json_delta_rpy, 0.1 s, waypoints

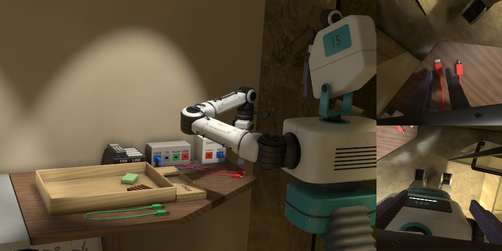R 215 -50 359, 0 0 -100, 0 -100 0, 128. L 447 129 57, 0 -1 -100, -78 63 0, 27. Base. Camera -1368 1054 642, 91 -35 -22, -35 -94 4

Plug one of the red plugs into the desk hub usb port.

{"right": {"position": {"x": 0.2, "y": -0.2, "z": 0.6}}, "left": {"position": {"x": 0.1, "y": -0.2, "z": -23.4}, "rotation": {"roll": -0.1, "pitch": 0.2, "yaw": 0.2}}, "base": {"forward": -0.3, "left": -0.1, "turn_left": 0.0}}
